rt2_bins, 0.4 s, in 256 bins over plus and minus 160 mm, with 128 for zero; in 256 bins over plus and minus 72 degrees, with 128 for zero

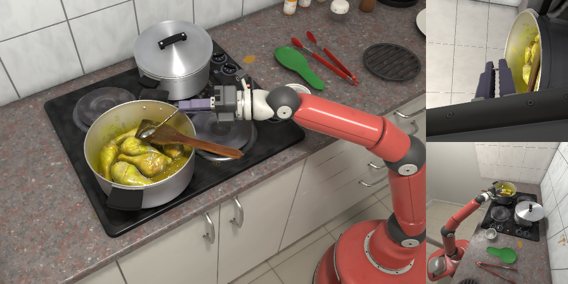R 727 99 1097, 97 20 -9, -1 -36 -93, 8. Camera 516 722 1785, 14 -61 -78, -97 -23 0

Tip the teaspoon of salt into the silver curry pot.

0 125 124 128 130 129 126 254
